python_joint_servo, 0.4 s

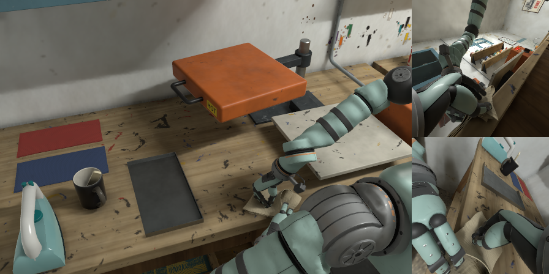R joints 99 5 -108 80 -117 40 -141, 383 166 16, -9 -15 -98, 49 85 -17, 0, tips 11 34 104, 18 39 104, 4 41 104. L joints 7 57 -62 111 43 45 -39, 333 132 7, 66 -57 -50, -30 41 -86, 17, tips 14 -26 104, 18 -55 106, 4 -55 105. Torso joints 299. Camera -271 556 832, 75 -24 -61, -32 -95 -1
right.servo_j([1.732, 0.089, -1.880, 1.399, -2.037, 0.694, -2.457])
right.gripper.move(0.000)
right.move_thumb(0.011, 0.034, 0.104)
right.move_index(0.018, 0.039, 0.104)
right.move_middle(0.004, 0.041, 0.104)
left.servo_j([0.119, 0.997, -1.073, 1.931, 0.746, 0.778, -0.681])
left.gripper.move(0.017)
left.move_thumb(0.014, -0.026, 0.104)
left.move_index(0.018, -0.055, 0.106)
left.move_middle(0.004, -0.055, 0.105)
torso.move(0.299)

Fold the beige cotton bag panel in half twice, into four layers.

right.servo_j([1.732, 0.089, -1.881, 1.399, -2.039, 0.694, -2.456])
right.move_thumb(0.014, 0.042, 0.102)
right.move_index(0.017, 0.035, 0.102)
right.move_middle(0.004, 0.039, 0.104)
left.servo_j([0.119, 1.019, -1.067, 1.942, 0.748, 0.782, -0.672])
left.gripper.move(0.021)
left.move_thumb(0.011, -0.021, 0.104)
